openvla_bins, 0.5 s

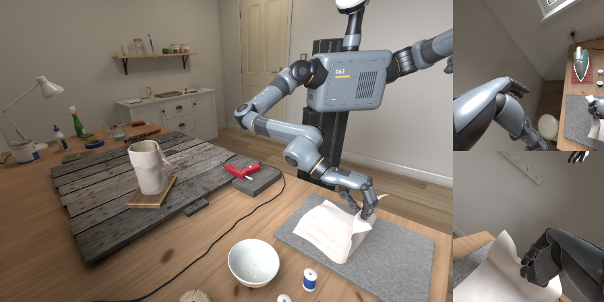R 364 152 553, 41 91 8, 65 -23 -72, 0, tips 17 30 123, 23 46 123, 6 46 124, -13 48 121. L 494 -160 410, 6 91 41, 2 -41 91, 96, tips 17 13 122, 29 -106 123, 6 -107 125, -18 -107 121. Camera 1256, -6 -91 -41

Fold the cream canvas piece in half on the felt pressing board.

85 133 183 98 146 96 0 128 128 128 128 128 128 128 128 128 128 128 128 128 128 128 128 128 128 255 128 128 128 128 128 128 128 128 128 128 128 128
